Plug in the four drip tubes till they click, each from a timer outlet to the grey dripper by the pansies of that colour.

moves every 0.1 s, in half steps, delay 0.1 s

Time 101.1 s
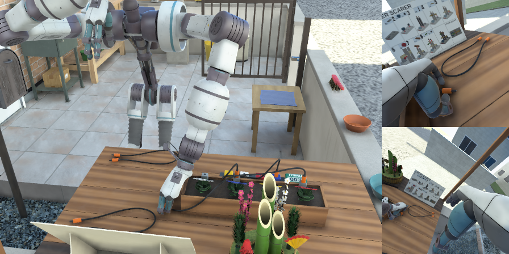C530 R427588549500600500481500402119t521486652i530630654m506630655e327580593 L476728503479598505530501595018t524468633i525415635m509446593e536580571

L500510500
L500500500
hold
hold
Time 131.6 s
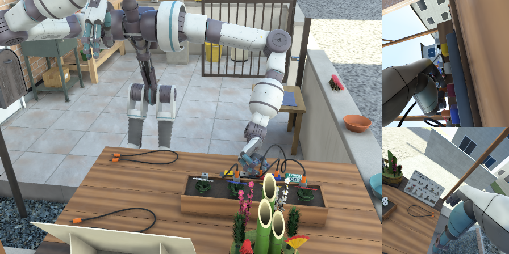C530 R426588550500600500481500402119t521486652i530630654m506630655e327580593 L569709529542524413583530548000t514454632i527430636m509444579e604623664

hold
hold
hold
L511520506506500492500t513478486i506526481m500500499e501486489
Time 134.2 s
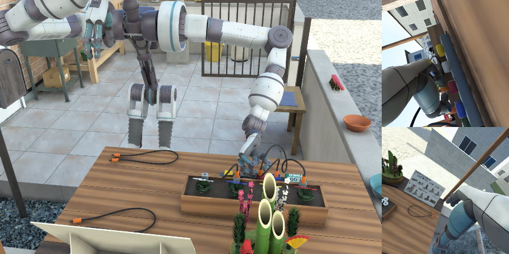C530 R427588549500600500481500402119t521486652i530630654m506630655e328580593 L570707530547526416586507550017t523468634i526416635m509445584e605619668

L481472524492496519500t499510505i498492503m500500507
L464452542487496532500t497510511i498491509m500501505
L447434553483498543500t497510514i497490513e490540599
L431424552486506547500t499508512i497492513e486532593
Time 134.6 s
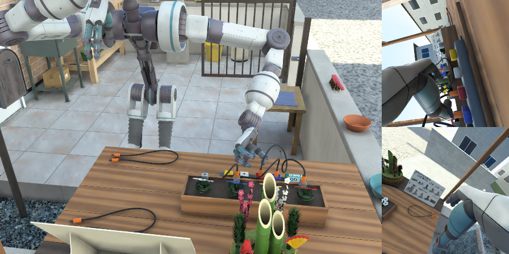C530 R427588549500600500481500402119t521486652i530630654m506630655e327580593 L564700536544529415582526551037t521481643i523403642m509446592e604624679

L421424541492516544500i499496508e488516573
L413432526502524530500t501501502i500499503e493498542
L411444513509532516500e500484513
L415452502516538500500e503484499
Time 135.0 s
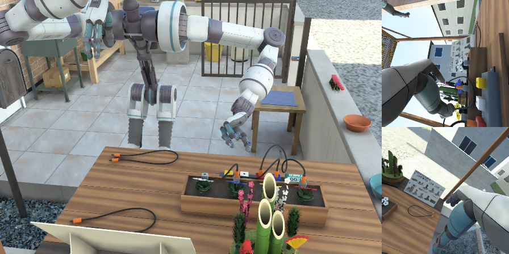C530 R427588549500600500481500402119t521486652i530630654m506630655e327580593 L546685544524537411577548541045t522487652i521397653m509446592e603628695

L424464498522540485500e508474481
L433472494522534480500t499500499
L436476488521528482500e509486457
L434478487519524485500e502512458
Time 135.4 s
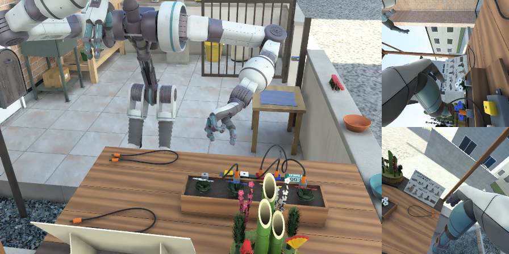C530 R427588549500600500481500402119t521486652i530630654m506630655e328580593 L530678545506549413590535526045t521487652i521397653m509446592e604623693

L432478486517518493500t500501500e498532458
L432480484514508503500e497536455
L434482483512504507500e498520444
L436484484511502508500e502504442
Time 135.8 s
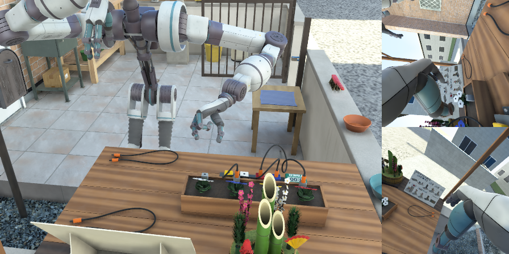C530 R427588549500600500481500402119t521486652i530630654m506630655e327580593 L516674542499559419594529520046t521487651i521397653m509446592e603629684

L441488484510500507500e501502444
L446492482509500509500e495516450
L450490482509498509500e492524452
L452492483510496510500e490532456
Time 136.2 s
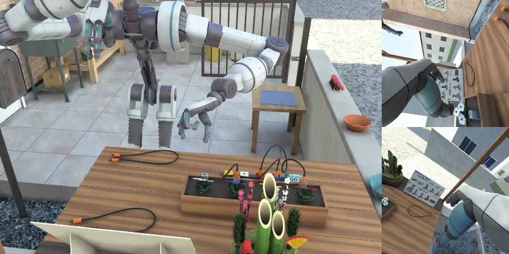C530 R427588549500600500481500402119t521486652i530630654m506630655e327580593 L503672538496565424592533523046t521487651i521397653m509446592e603632672

L456496485510494515500
L458496484507492520500
L460496485507490522500
L457496483508488523500
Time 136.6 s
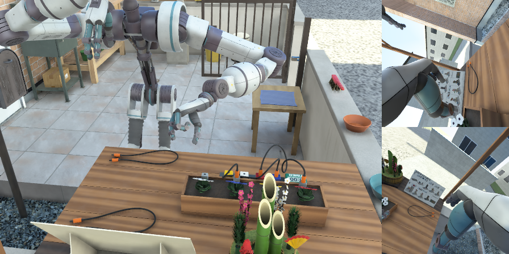C530 R427588549500600500481500402119t521486652i530630654m506630655e328580593 L494671535492569428586541530046t521487651i521397653m509446592e599643665

L447498481512486525500e448598470
L436498475515486526500
L428498468518484526500e425604446
L421502462521482525500e405610431
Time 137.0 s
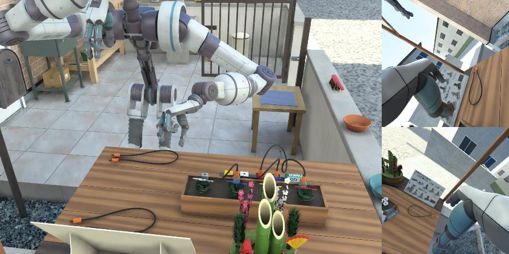C530 R427588549500600500481500402119t521486652i530630654m506630655e328580593 L481670531487574435573552544046t521487651i521397653m509446592e588664659

L414504458525480525500e388608421
L406510456531476523500
L399510452532474522500
L398518450533470522500
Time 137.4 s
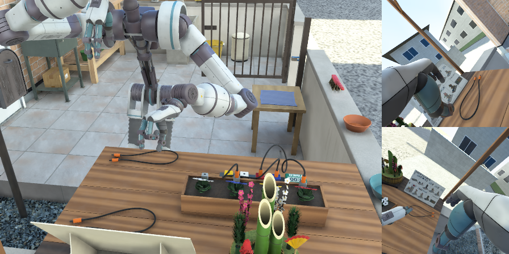C530 R427588549500600500481500402119t521486652i530630654m506630655e328580593 L462672522482584449555552566046t521487651i521397653m509446592e563687642

L400522449533468522500
L402528450533466520500
L407532452533464520500
L409538453529462522500
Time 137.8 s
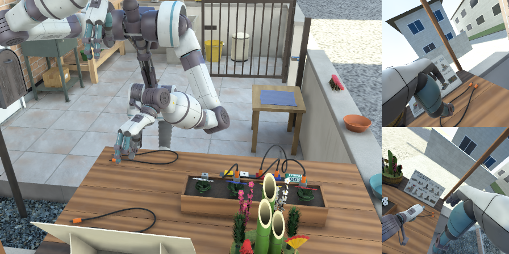C530 R427588549500600500481500402119t521486652i530630654m506630655e328580593 L440678512477592467529539588046t521487651i521397653m509446592e529701625

L409546453524462522500e362522473
L410558452523462521500e394506473
L412566453519462519500e444486461
L417576455517464516500e469476456
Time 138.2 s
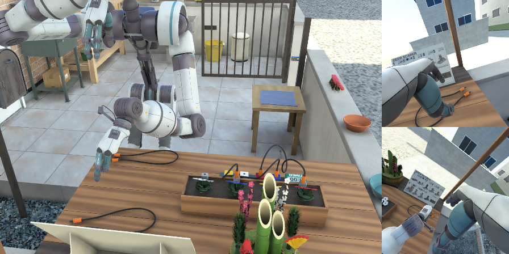C530 R427588549500600500481500402119t521486652i530630654m506630655e328580593 L419688503469593478498522597046t521487651i521397653m509446592e500705617

L424588459517468511500e482468449
L434594467518476505500e485466449
L449594473518484501500e490464451
L462582482515492497500e491470461
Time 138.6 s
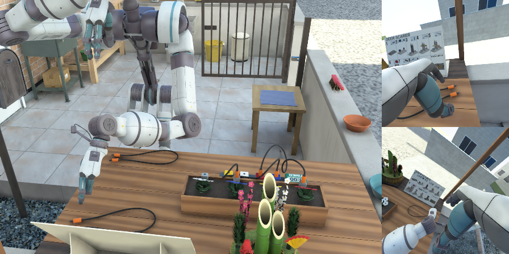C530 R427588549500600500481500402119t521486652i530630654m506630655e328580593 L402705495467593484476508597046t521487651i521397653m509446592e494698606

L479562489512496495500e499474468
L491544495508498498500e505482478
L499522497504500500500
L501506498
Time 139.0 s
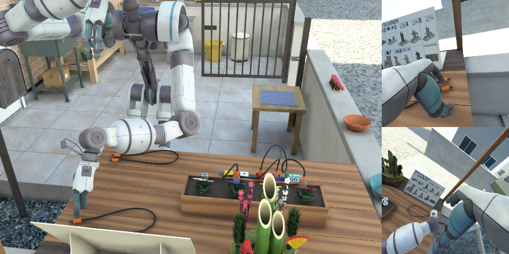C530 R427588549500600500481500402119t521486652i530630654m506630655e327580593 L397717493470595490473501596046t521487651i521397653m509446592e493693598

hold
hold
L500502500
hold
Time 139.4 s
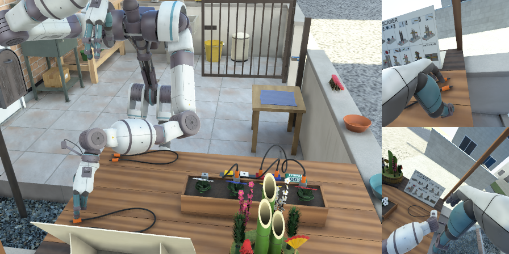C530 R427588549500600500481500402119t521486652i530630654m506630655e327580593 L397717493470595491474501596046t521487651i521397653m509446592e493692598

hold
L505506498501502498500
L507514495501504498500
L507522495501504498500
L504526497
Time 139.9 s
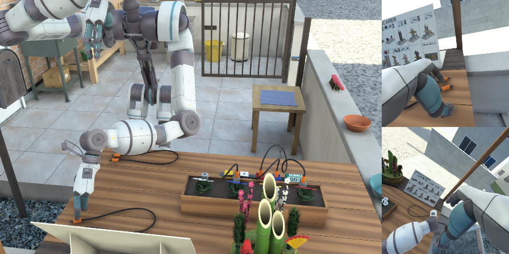C530 R427588549500600500481500402119t521486652i530630654m506630655e327580593 L398719493470595492475501597046t521487651i521397653m509446592e493692598

L501520507
L498512517
L497504523
L495502527
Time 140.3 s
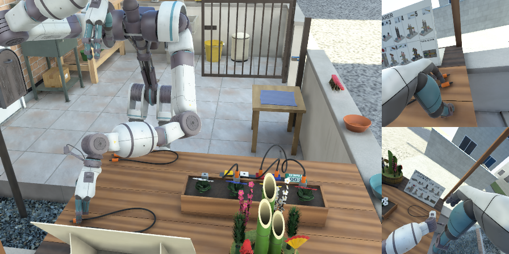C530 R427588549500600500481500402119t521486652i530630654m506630655e327580593 L398723494471595492476501597046t521487651i521397653m509446592e494694600

L496502525500502500500
L497502519
L500500509
hold
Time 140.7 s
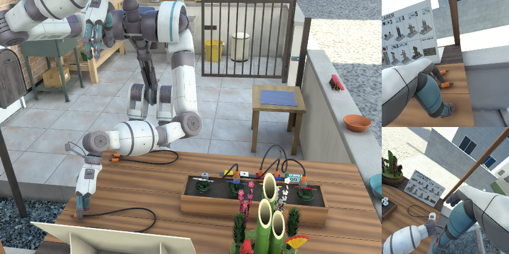C530 R427588549500600500481500402119t521486652i530630654m506630655e327580593 L398723499471595492477501597046t521487651i521397653m509446592e495696603

L500500500
hold
hold
hold
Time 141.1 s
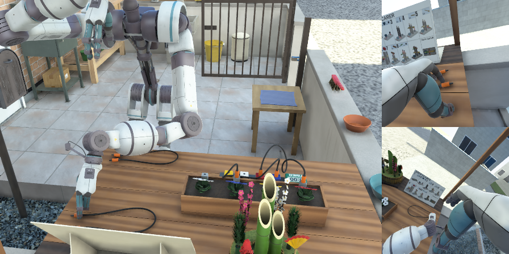C530 R427588549500600500481500402119t521486652i530630654m506630655e327580593 L398723500471595492477501597046t521487651i521397653m509446592e495696603

L499500497t501497497i501504494
L501500494t502493490i502508488
L503500490t503490484i503509484
L503500490t502491486i502508489
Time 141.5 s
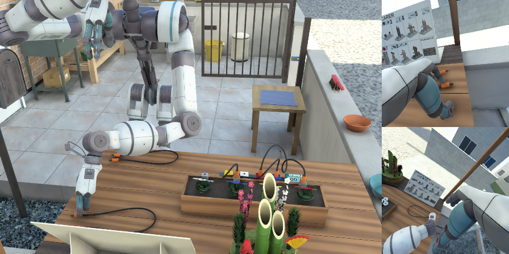C530 R427588549500600500481500402119t521486652i530630654m506630655e327580593 L398723499471595492477501597036t523481645i523405643m509446592e495696602

L501500489t501491492i502508495
L501500489t500496497i501503499e502492492
L501500489i500504500
L503500490
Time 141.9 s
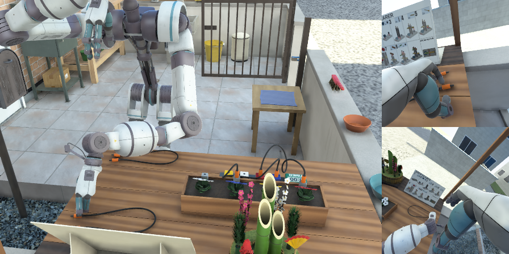C530 R427588549500600500481500402119t521486652i530630654m506630655e327580593 L398723496471595492477501597023t524472633i526412635m509446592e495695601

L503500490t500498500
L503500490t500499500
L503500490t500497499i500503499m500500499
L503500490t500499500i500501500m500500501
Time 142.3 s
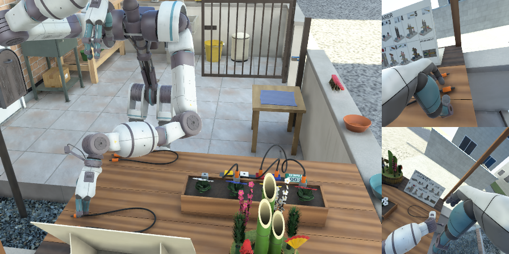C530 R427588549500600500481500402119t521486652i530630654m506630655e327580593 L399723494471595492477501597020t524471633i525415635m509446592e494694600

L501500489t500499500i500501500m500500501
L501500489t500499500i500499500
L502502492i500499500
L500506496t500499500
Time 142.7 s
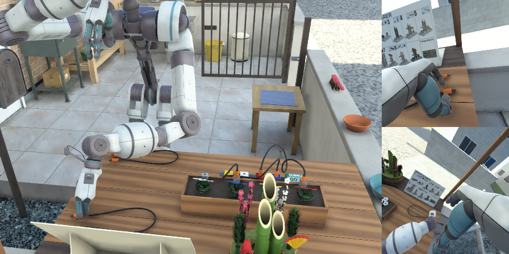C530 R427588549500600500481500402119t521486652i530630654m506630655e327580593 L399723492471595492477501597018t524469633i526416635m509446593e494693599

L500510500
L500510500
L500510500
L500510500
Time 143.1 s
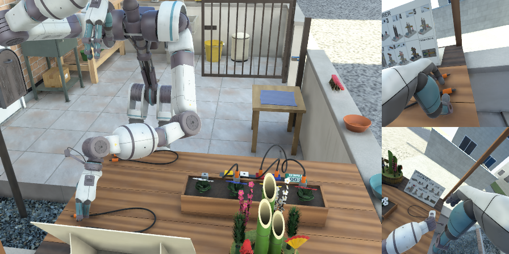C530 R427588549500600500481500402119t521486652i530630654m506630655e327580593 L399725492471595492477501597017t525468633i525415635m509446593e494693599

L500512500
L500510500
L499510502
L499510502
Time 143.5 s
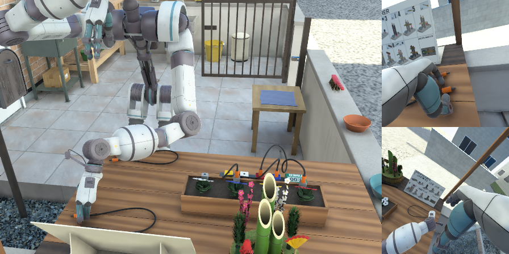C530 R427588549500600500481500402119t521486652i530630654m506630655e327580593 L399727492471595492477501597017t525468633i525415635m509446593e494694600

L500512500
L500512500
L500510500
L500500500
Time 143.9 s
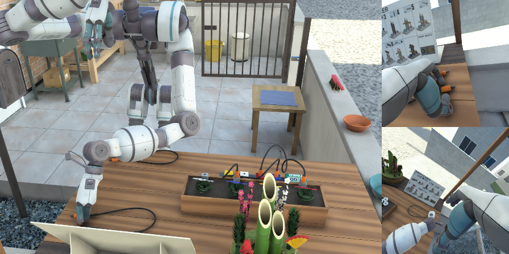C530 R427588549500600500481500402119t521486652i530630654m506630655e327580593 L399729492470595492477501597017t525468633i526415635m509446593e493694601

hold
hold
hold
hold
Lt499500501
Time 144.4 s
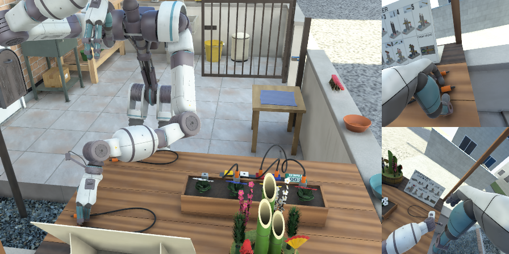C530 R427588549500600500481500402119t521486652i530630654m506630655e327580593 L399729492470595492477501597017t525468633i526415635m509446593e493694601

L500502500t499497500i500503500
L500504500t500495500i501505500
L502506501
Li501505500
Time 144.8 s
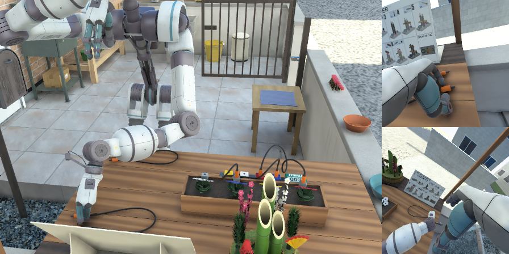C530 R427588549500600500481500402119t521486652i530630654m506630655e327580593 L399729492470595492477501597014t524466633i526418635m509446593e493694601

L501506498i500504500
Li500504500
Lt499498501i500504501
Lt499497501i500504501
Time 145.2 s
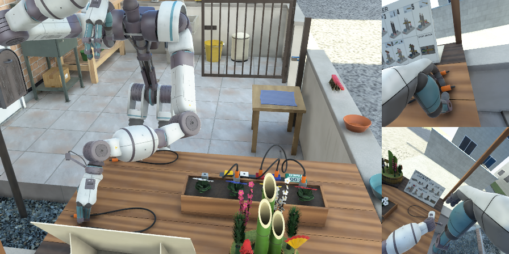C530 R427588549500600500481500402119t521486652i530630654m506630655e327580593 L399729492470595492477501597009t525464633i526424635m509446593e493694601

Lt499496501i500505500
Li501505500
Lt500496501i501505500
Lt500498499i501503498m500500499
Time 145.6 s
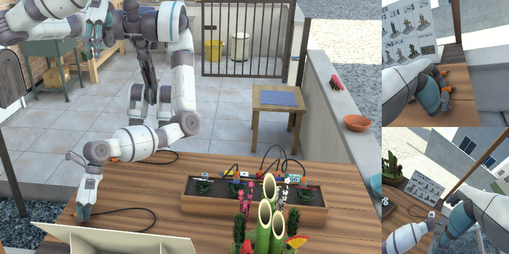C530 R427588549500600500481500402119t521486652i530630654m506630655e327580593 L399729492470595492477501597003t524461633i527429636m509446593e493694601

Lt500493496i501507495m500500496
Lt501489495i502511493
Li502510494m500500496
Lt501488496i502511495m500500496
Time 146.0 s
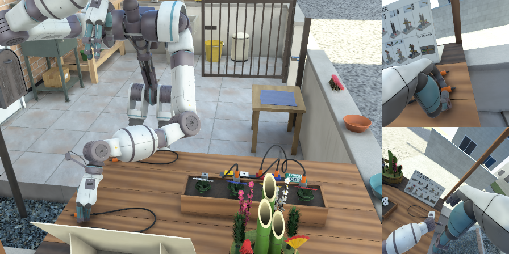C530 R427588549500600500481500402119t521486652i530630654m506630655e327580593 L399729492470595492477501597001t525460632i527431635m509446590e493694601

Lm500500496
L503492499499500497500m500500496
L504468500501504494500m500500496
L514436503502508488500t501489496i502510495m500500496
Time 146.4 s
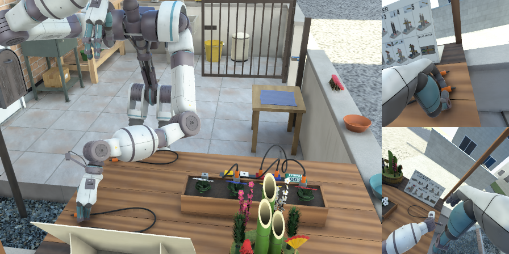C530 R427588549500600500481500402119t521486652i530630654m506630655e327580593 L399729492471595492477501597000t525459633i527431635m509446585e493694601

L536408508502514479500t501491496i502508496m500500496e532462462
L558400515503518474500t501493497i502507497m500499497e550454459
L575406520503520470500t501491496i501508496m500499498e562454465
L588418522504520468500t501490496i501510495m500499499e570456472
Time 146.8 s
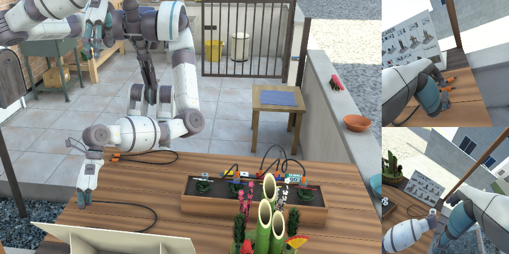C530 R427588549500600500481500402119t521486652i530630654m506630655e327580593 L407712494484599495486503599001t525459633i528430635m509445580e500688594

L596430524502520467500t501489495i501511494e577456480
L601440527501520469500t501488495i502511494e585458489
L605446529499520468500
L610454532499520468500
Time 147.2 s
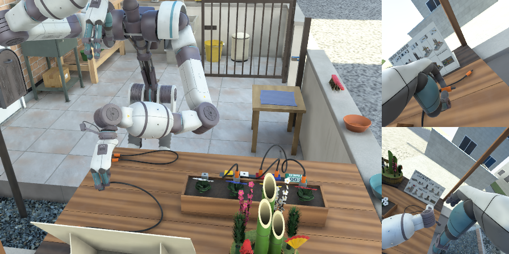C530 R427588549500600500481500402119t521486652i530630654m506630655e327580593 L427696499506600495502505600001t524459633i527431635m509444579e516679590

L613460531498520470500
L615466530496520469500
L616472533495520468500e607452528
L616476533494520469500e612448537
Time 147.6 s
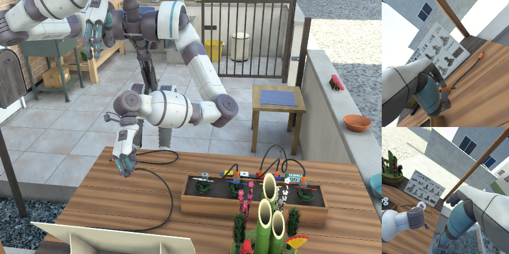C530 R427588549500600500481500402119t521486652i530630654m506630655e327580593 L452687505528595489518507598001t524459633i527431635m509444579e537671593

L618480534493520471500e609448550
L619486537491520470500e610448561
L620490535491520470500t502491496i502508496e610442570
L620494535490518472500t501493497i501507497e608434578
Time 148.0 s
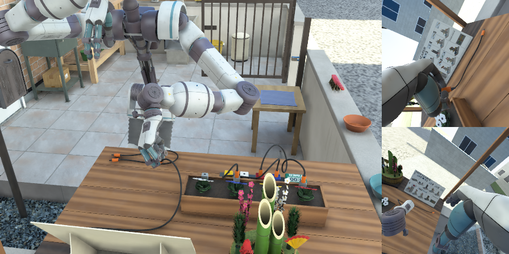C530 R427588549500600500481500402119t521486652i530630654m506630655e327580593 L478682512546586476534508594001t524459633i527431635m509444579e561660603

L620496535487518473500t501494497i501506497m500500499e606424586
L619504537486520472500t501495498i501505498e601416595
L619510537485520474500e594404600
L620514535484520475500
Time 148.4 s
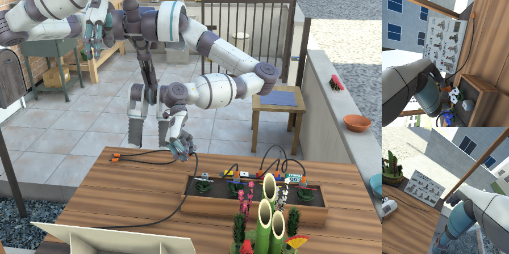C530 R427588549500600500481500402119t521486652i530630654m506630655e327581593 L504681518558571461549508587002t524459633i527430636m509444578e584644621

L621520538484520475500
L619528537482520474500
L617538536481520476500
L609550534482518479500t501494498i500506497m500500501
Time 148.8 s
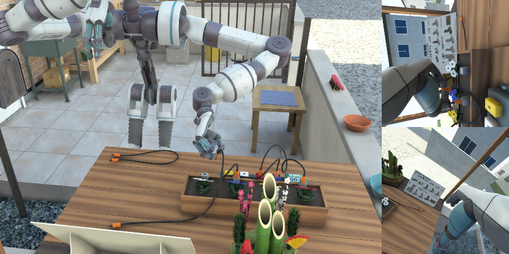C530 R427588549500600500481500402119t521486652i530630654m506630655e327580593 L530684525563553443563508577002t525459633i528430636m509444578e600620642

L593556530481518481500
L574556524484514483500t501492497i501507496
L549546515489510487500t501491496i501508496
L528532506492506494500t502490495i502509495
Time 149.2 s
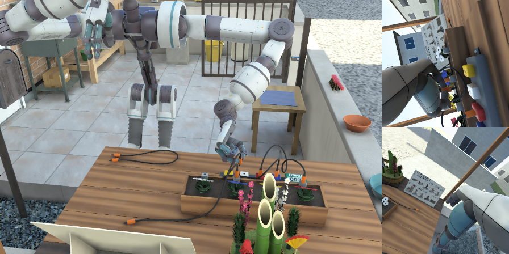C530 R427588549500600500481500402119t521486652i530630654m506630655e327580593 L550695531561535429574508567002t525459633i527430636m509444579e603606650

L512518502t501493497i501506497m500500499
Lt501495498i501505498
L500500500
hold
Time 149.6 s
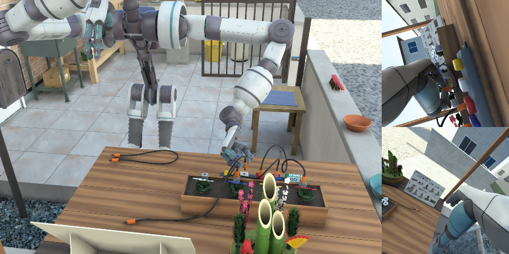C530 R427588549500600500481500402119t521486652i530630654m506630655e327580593 L554699531560531426576508565002t525459633i527430636m509444578e603607650

Li501505497
hold
hold
L501504498496500500500
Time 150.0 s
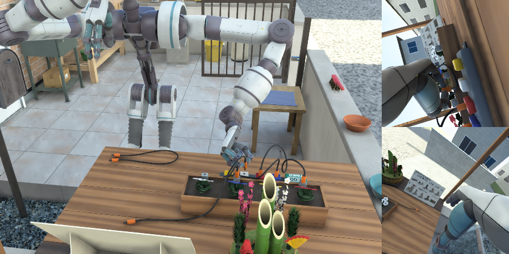C530 R427588549500600500481500402119t521486652i530630654m506630655e327580593 L554699531560531426576508565002t525459633i527430636m509444578e603607650

L501508498490500501500
L500510500489500503500
L498510499489500503500
L498508499490500501500
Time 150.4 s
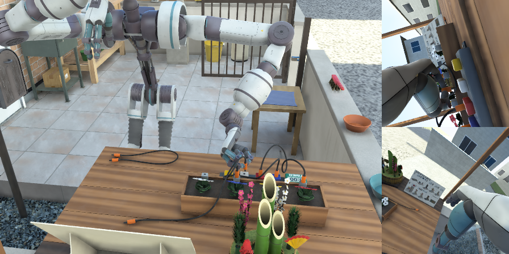C530 R427588549500600500481500402119t521486652i530630654m506630655e327580593 L554700531560528425575513565002t525459633i527430636m509444578e603610649

L500506500493500501500
L500506500496500500500
L500508500
L500508500
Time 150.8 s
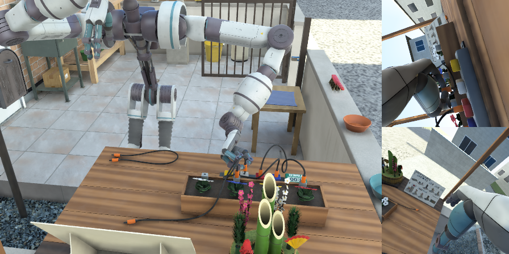C530 R427588549500600500481500402119t521486652i530630654m506630655e327580593 L554702531559524423575517564002t525459633i527430636m509444578e603613649

L500506500
L500506500
L500504500
L500502500
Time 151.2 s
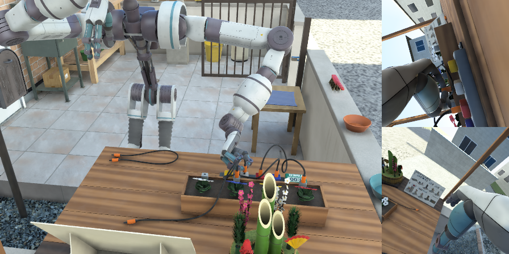C530 R427588549500600500481500402119t521486652i530630654m506630655e327580593 L554703531559524423575517564002t525459633i527430636m509444578e602615649

hold
hold
Lt501491496i501508496m500500502
Lt502487494i502512493
L500506500498500504500t502486494m500500501
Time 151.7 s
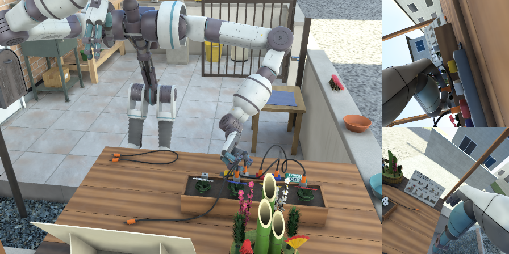C530 R427588549500600500481500402119t521486652i530630654m506630655e327580593 L554703531559524423575517564002t525459633i527430636m509444578e602615649

L500512500494500506500t502485494i502514493
L500516500494500506500t503484493i503515492m500500499
L503518499494500506500t504481491i504517490
L501518498494500506500t505479489i504520488
